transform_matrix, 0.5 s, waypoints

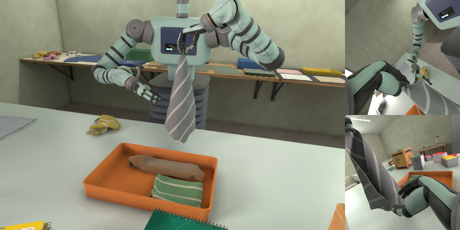R 391 -9 188, -24 86 -44, 96 27 -1, 27, tips 13 20 104, 18 59 105, 3 59 105. L 403 96 381, -2 -25 -97, 8 96 -25, 0, tips 12 -39 102, 18 -42 105, 7 -46 105. Base. Camera 1253 263 470, -90 -22 -37, -25 97 3
right matrix: -0.113 0.963 -0.243 0.391 0.428 0.268 0.863 -0.009 0.897 -0.006 -0.442 0.188; gripper: 0.027; thumb: 0.013 0.020 0.104; index: 0.018 0.059 0.105; middle: 0.003 0.059 0.105
left matrix: -0.997 0.076 -0.023 0.403 0.080 0.965 -0.250 0.096 0.003 -0.251 -0.968 0.381; gripper: 0.000; thumb: 0.012 -0.039 0.102; index: 0.018 -0.042 0.105; middle: 0.007 -0.046 0.105
base: 0.000 0.000 0.000

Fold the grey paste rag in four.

right matrix: -0.127 0.955 -0.269 0.386 0.403 0.298 0.866 0.005 0.907 0.002 -0.422 0.196; gripper: 0.028; thumb: 0.013 0.019 0.104; index: 0.018 0.060 0.105; middle: 0.003 0.060 0.105
left matrix: -0.997 0.077 -0.023 0.403 0.081 0.965 -0.250 0.096 0.003 -0.251 -0.968 0.381; thumb: 0.018 -0.066 0.084; index: 0.016 -0.022 0.092; middle: 0.005 -0.034 0.099
